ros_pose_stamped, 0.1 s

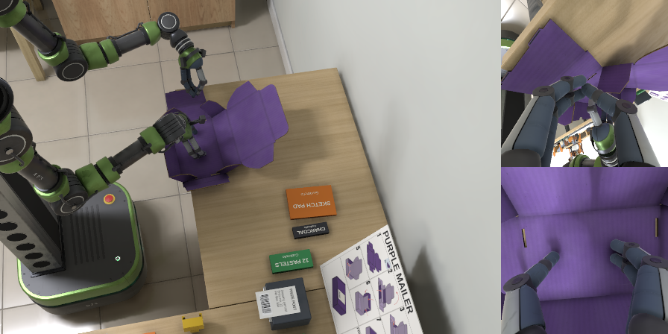R 530 -5 802, 38 -4 -93, 1 -100 5, 76, tips 0 -47 146, 12 46 147, -12 46 147. L 565 167 845, 1 -59 -81, 68 -59 43, 0, tips 0 4 142, 12 -6 146, -12 -5 146. Base. Camera 432 -985 2434, 13 46 -88, 97 -24 2
right_pose: {position: {x: 0.5304, y: -0.0050, z: 0.8022}, orientation: {x: 0.981, y: 0.009, z: 0.191, w: 0.022}}
right_gripper: {position: 0.0759}
right_thumb: {thumb_x: 0.0000, thumb_y: -0.0470, thumb_z: 0.1458}
right_index: {index_x: 0.0115, index_y: 0.0456, index_z: 0.1466}
right_middle: {middle_x: -0.0115, middle_y: 0.0464, middle_z: 0.1467}
left_pose: {position: {x: 0.5648, y: 0.1673, z: 0.8447}, orientation: {x: 0.885, y: 0.348, z: -0.110, w: 0.289}}
left_gripper: {position: 0.0000}
left_thumb: {thumb_x: 0.0000, thumb_y: 0.0041, thumb_z: 0.1425}
left_index: {index_x: 0.0115, index_y: -0.0061, index_z: 0.1460}
left_middle: {middle_x: -0.0115, middle_y: -0.0046, middle_z: 0.1465}
base: {forward: 0.0000, left: 0.0000, turn_left: 0.000}

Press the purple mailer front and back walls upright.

right_pose: {position: {x: 0.5295, y: -0.0066, z: 0.7917}, orientation: {x: 0.982, y: 0.010, z: 0.187, w: 0.031}}
right_gripper: {position: 0.0826}
right_thumb: {thumb_x: 0.0000, thumb_y: -0.0524, thumb_z: 0.1463}
right_index: {index_x: 0.0115, index_y: 0.0456, index_z: 0.1464}
right_middle: {middle_x: -0.0115, middle_y: 0.0482, middle_z: 0.1474}
left_pose: {position: {x: 0.5628, y: 0.1604, z: 0.8353}, orientation: {x: 0.820, y: 0.454, z: -0.225, w: 0.265}}
left_thumb: {thumb_x: 0.0000, thumb_y: 0.0041, thumb_z: 0.1435}
left_index: {index_x: 0.0115, index_y: -0.0056, index_z: 0.1459}
left_middle: {middle_x: -0.0115, middle_y: -0.0046, middle_z: 0.1464}
base: {forward: -0.0001, left: 0.0002, turn_left: 0.000}
